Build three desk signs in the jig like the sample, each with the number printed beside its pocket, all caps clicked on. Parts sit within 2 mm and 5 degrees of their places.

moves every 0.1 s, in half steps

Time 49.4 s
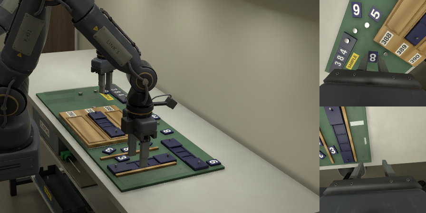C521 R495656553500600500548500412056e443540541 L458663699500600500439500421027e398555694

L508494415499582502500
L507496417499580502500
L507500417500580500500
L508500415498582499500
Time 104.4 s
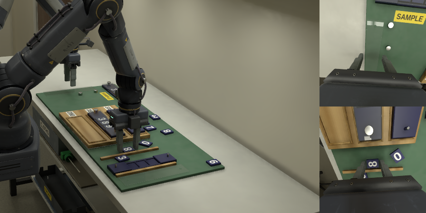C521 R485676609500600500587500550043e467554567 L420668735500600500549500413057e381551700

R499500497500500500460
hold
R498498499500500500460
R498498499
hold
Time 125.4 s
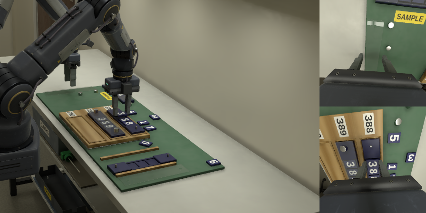C521 R476669663500600500587500548035e462564601 L420669735500600500549500413057e381551700

R499512497
R499510497
R501506498
hold
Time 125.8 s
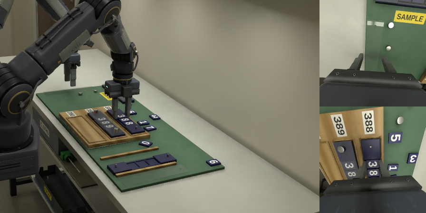C521 R476671663500600500587500548035e463565602 L420669735500600500549500413057e381551700

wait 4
R499498497
hold
hold
R499498497500500500510
R499498497500500500509
hold
hold
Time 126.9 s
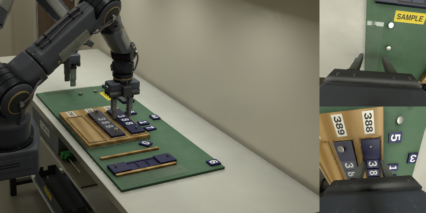C521 R476671662500600500587500548045e463565601 L420669735500600500549500413057e381551700

R499492497
R499482497
R500466488500510500513
R499450472500524500500
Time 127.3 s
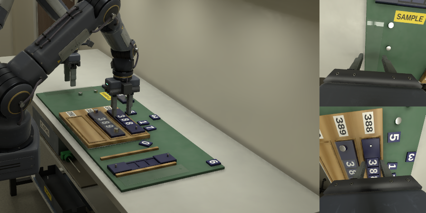C521 R476668662500600500589500546044e462563600 L420669735500600500549500413057e381551700

R500442443501540498500
R499448415500552500500
R498460396500556500500
R500470385500560500500
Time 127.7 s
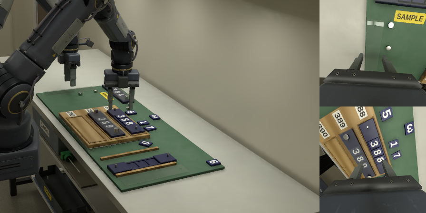C521 R476657647500600500599500514057e457551587 L420669735500600500549500413057e381551700

R501478384500558500500
R501486384499558502500
R502490382499558502500
R500492381499558502500
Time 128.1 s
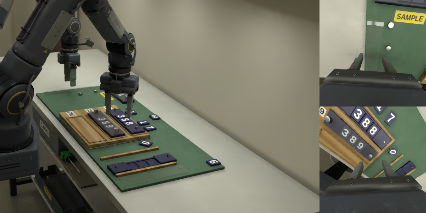C521 R477654623500600501596500473057e451542571 L420669735500600500549500413057e381551700

R499494383500558500500
R501498384498558499500
R500502388498558499500
R500504397500558500500
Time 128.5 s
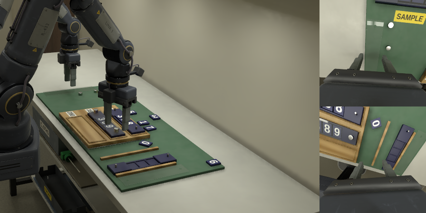C521 R477654599500600500577500436057e443538558 L420668735500600500549500413057e382551700

R498508417500554500500
R499510440499546502500
R501508466497532501500
R500504484498516499500
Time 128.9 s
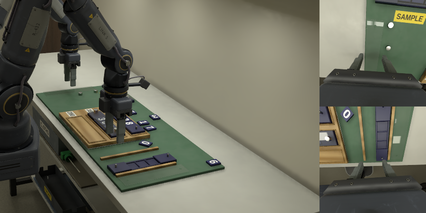C521 R477656586500600500551500414057e440537552 L420668735500600500549500413057e382551700

hold
R498498499500500500500
hold
hold
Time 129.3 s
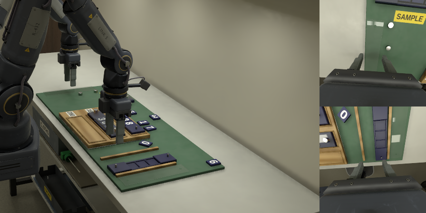C521 R477656586500600500549500413057e440537552 L420669735500600500549500413057e382551700

L498516499
L498532499
L498538499
L498528499
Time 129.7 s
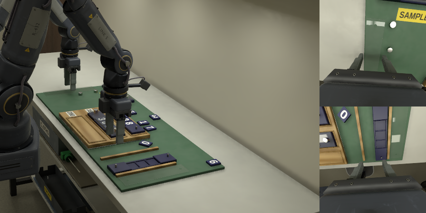C521 R477656586500600500550500413057e440537552 L420674735500600500549500413057e384554702

L498520499
L498514499
L498506499
hold
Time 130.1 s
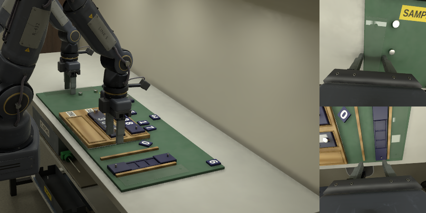C521 R477656586500600500550500413057e440537552 L420677735500600500549500413057e385555703

hold
hold
L499498497500500500460
L499498497500500500460
L498498499500500500460
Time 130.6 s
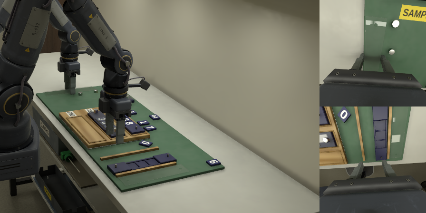C521 R477656586500600500550500413057e440537552 L420677735500600500549500413048e385555703

L498498499500500500460
L500498500500500500490
L500498500500500500490
L498498499500500500490
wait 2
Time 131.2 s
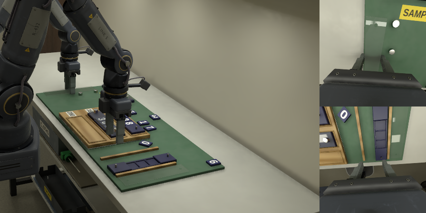C521 R477656586500600500550500413057e440537552 L419677735500600500549500413048e385555703

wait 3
L501488498
L502474497500498500500
L511458483500488500500
L524448465500474500500
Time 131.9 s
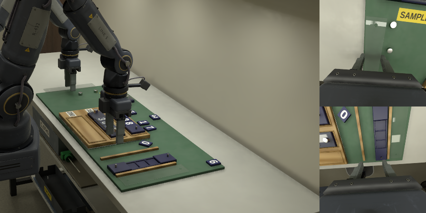C521 R477656586500600500550500413057e440537552 L420673734500600500552500414048e384553701

L542450441500464500500
L557458422500456500500
L566470411500454500500
L566480411500454500500
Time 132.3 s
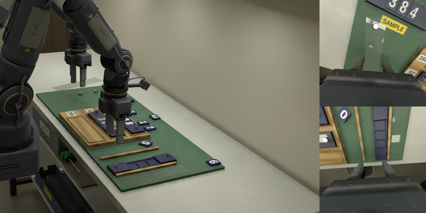C521 R477656586500600500550500413057e440537552 L432664719500600500574500433048e388547690

L567486409500454500500
L570488406500452500500
L567492409500454500500
L567494409498454499500
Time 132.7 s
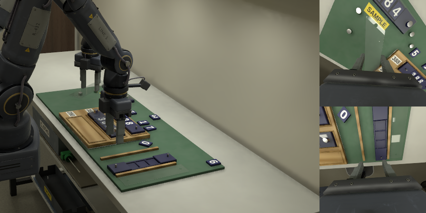C521 R477656586500600500550500413057e440537552 L446662701500600500592500461048e398545679

L567496409498454499500
L568498410500454500500
L567500409500454500500
L567500409500454500500
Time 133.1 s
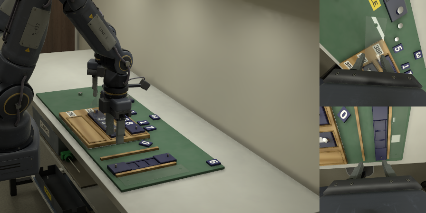C521 R477656586500600500550500413057e440537552 L460662682499600500600501493048e408547665

L567502409501452498500
L568504410501452498500
L563506416498454499500
L555508425498454499500
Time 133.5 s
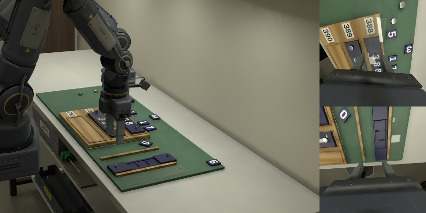C521 R477656585500600500550500413057e440537552 L474663664499600500596501527048e417552651

L539510446500460500500
L525510463501466498500
L512506482501480498500
hold
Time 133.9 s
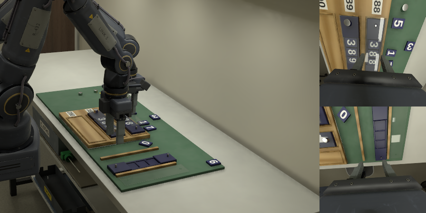C521 R477656585500600500550500413057e440537552 L480665655500600500587500549048e421557643

L499498502498500499500
hold
L497498501
hold
hold
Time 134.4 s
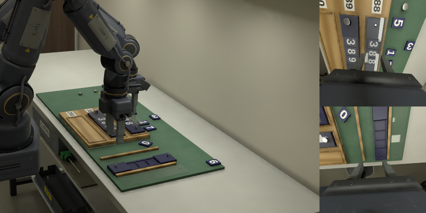C521 R477656585500600500550500413057e440537552 L480665655500600500587500549048e421556643

hold
L496498503
hold
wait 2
L498506499
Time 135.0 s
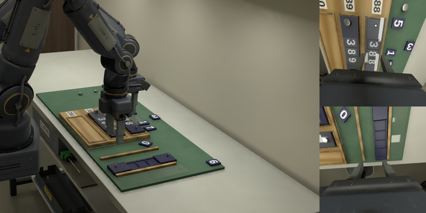C521 R477656585500600500550500413057e440537552 L480665655500600500587500549048e421556643

L498514499
L498516499
L497512501
L497510501
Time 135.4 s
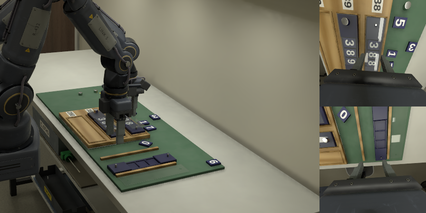C521 R477656585500600500550500413057e440537552 L480668655500600500587500549048e422558643

L497512501
L498510499
L498506499
L499502502
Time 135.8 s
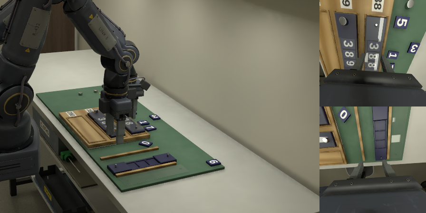C521 R477656585500600500550500413057e440537552 L480670655500600500587500549048e423559643

hold
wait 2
L498498499500500500510
L498498499500500500509
hold
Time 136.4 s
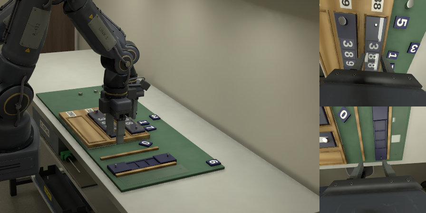C521 R477656585500600500550500413057e440537552 L480670655500600500587500549048e423559643

hold
hold
L497500501
L497494501
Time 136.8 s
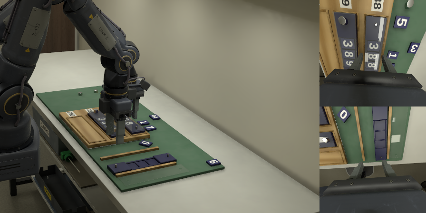C521 R477656585500600500550500413057e440537552 L480670655500600500587500549057e423559643

L497482501
L497474514500500500468
L498476540
L499482568
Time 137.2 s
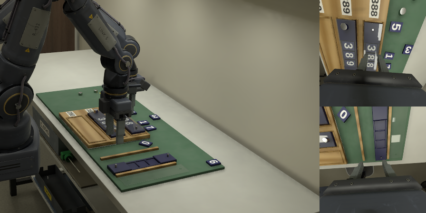C521 R477656585500600500550500413057e440537552 L480666660500600500587500548025e422557645

L498490590
L497496601
L496502603
L497506597
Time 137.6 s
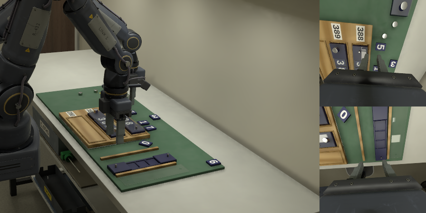C521 R477656586500600500550500413057e440537552 L480666680500600500587500549025e422559656

L498506590
L498508574
L496512553
L496510528
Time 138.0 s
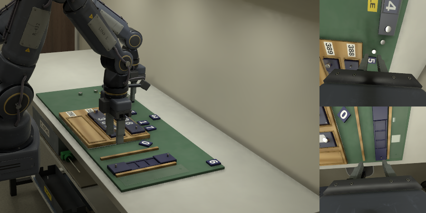C521 R477656586500600500550500413057e440537552 L480668694499600500587501549025e424562665

L499504511
hold
hold
hold
L499514502
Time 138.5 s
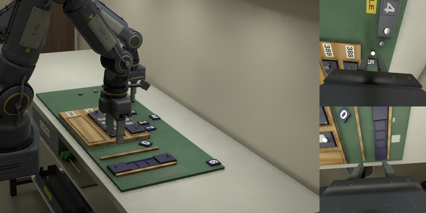C521 R477656586500600500550500413057e440537552 L480668695500600500587500549025e424563666

L499528502501498498500
L499534502
L498528499
L497520501
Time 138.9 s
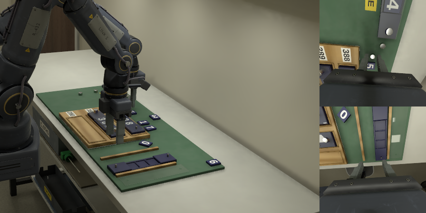C521 R477656586500600500550500413057e440537552 L480675695500600500587500549025e426566667

L497512501
hold
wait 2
L498498499500500500475
hold
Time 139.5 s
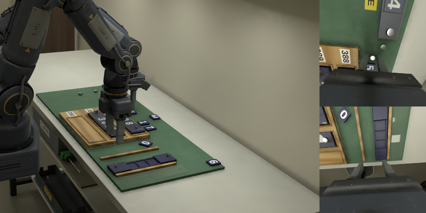C521 R477656586500600500550500413057e440537552 L480676695500600500587500549025e427567667

hold
hold
hold
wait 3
L500488500
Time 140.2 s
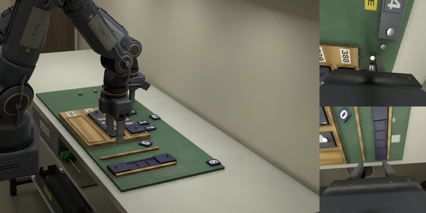C521 R477656586500600500550500413057e440537552 L480676695500600500587500549014e427567667

L498476499
L495456493
L487442482
L477436460
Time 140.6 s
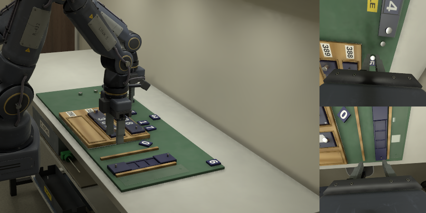C521 R477656586500600500550500413057e440537552 L479668693501600500587499549014e423562665

L464446437
L461464426
L463482427
L470498447
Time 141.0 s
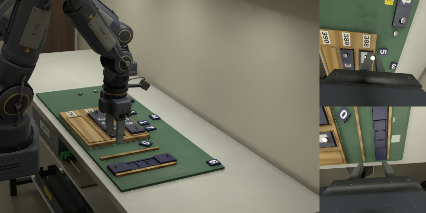C521 R477656585500600500550500413057e440537552 L472660679501600500587499549014e416552657

L477504462
L487502482
hold
hold
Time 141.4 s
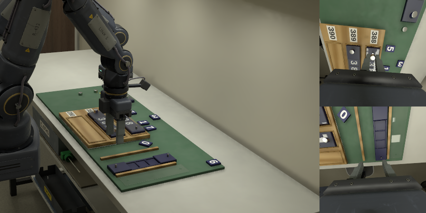C521 R477656586500600500550500413057e440537552 L470661674500600500587500549014e414550654

hold
hold
L500514500
L500528500
L498530499
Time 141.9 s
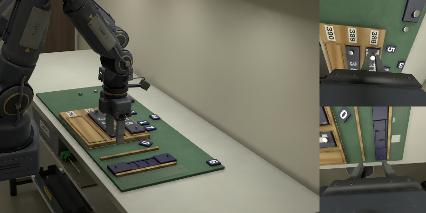C521 R477656585500600500550500413057e440537552 L470664674500600500587500549014e416552654

L498520499
L498514499
L498512499
L498510499
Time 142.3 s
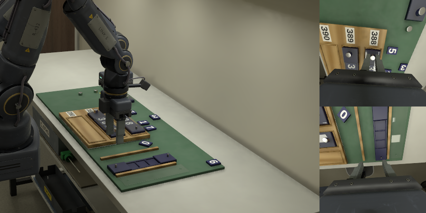C521 R477656586500600500550500413057e440537552 L470668674500600500587500549014e418554654

L497510501
L497510501
L497512501
hold
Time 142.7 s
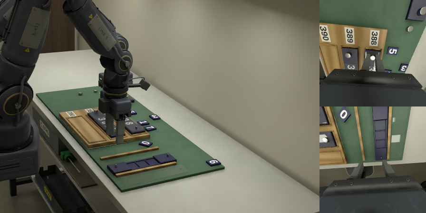C521 R477656585500600500550500413057e440536552 L470668674500600500587500549014e418554655

hold
L498504499
L498500499499500502510
L498500499498500499509
L498498499498500499500
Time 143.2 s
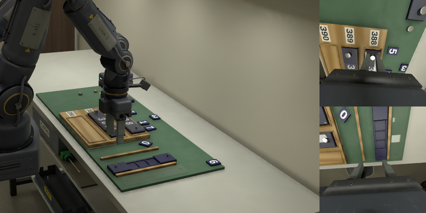C521 R477656586500600500550500413057e440537552 L470668674500600500587500549024e418554655

hold
L497496501
L497486501
L500476504
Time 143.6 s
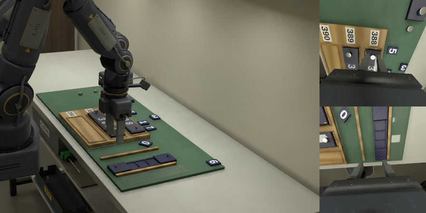C521 R477656586500600500550500413057e440537552 L470667674500600499587501549023e418554655

L508476523
L514484544
L520492566
L526498576
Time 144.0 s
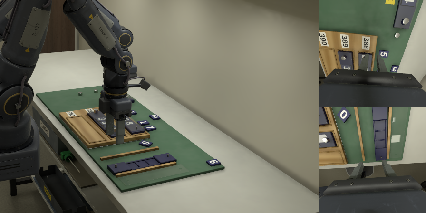C521 R477656586500600500550500413057e440537552 L474664684500600499587500549023e418554659

L530502583
L527506579
L524510575
L523514565
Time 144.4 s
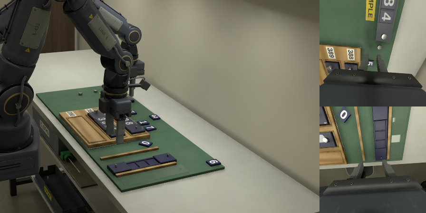C521 R477656586500600500550500413057e440537552 L479666700500600499587501549023e422562668

L516516545
L509516530
L502510513
hold
